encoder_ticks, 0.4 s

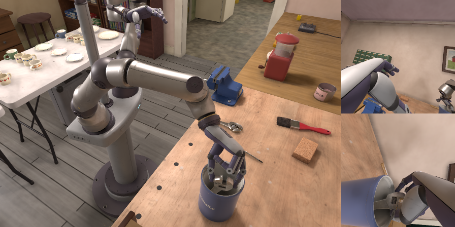R joints 4 33 59 107 -50 -163, 652 -472 181, 0 -67 -74, 97 -17 15, 19, tips 14 22 136, 25 84 138, 6 31 79, -11 28 71. L joints -92 -27 133 90 -75 -45, 241 71 370, 65 -66 -37, -73 -41 -55, 106, tips 17 12 136, 28 -115 137, 5 -116 138, -18 -116 134. Camera 621 -857 739, -23 72 -66, 96 29 0
2095,2425,2721,3270,1484,199,19,14,22,136,25,84,138,6,31,79,-11,28,71,1003,1741,3563,3067,1191,1532,106,17,12,136,28,-115,137,5,-116,138,-18,-116,134

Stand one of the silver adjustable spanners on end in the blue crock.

2096,2425,2721,3271,1484,197,19,14,21,136,25,85,138,5,31,79,-11,28,71,1003,1741,3563,3067,1191,1532,106,17,12,136,28,-115,137,6,-116,138,-18,-116,134
